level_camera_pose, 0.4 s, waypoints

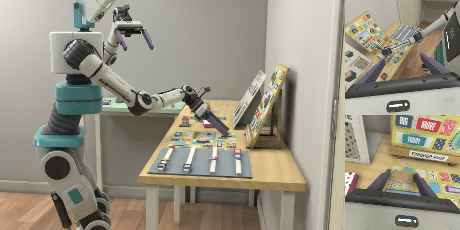R 247 417 1873, 74 67 -10, -13 0 -99, 86. L -162 37 2009, 39 65 -65, -87 2 -50, 128. Base. Camera 1236, 0 18 98, 100 0 0
R562604718574567490487500401086 L460509752539565435413502450128 B500500500

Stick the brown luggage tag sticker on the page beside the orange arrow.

R562601718574567490487500401086
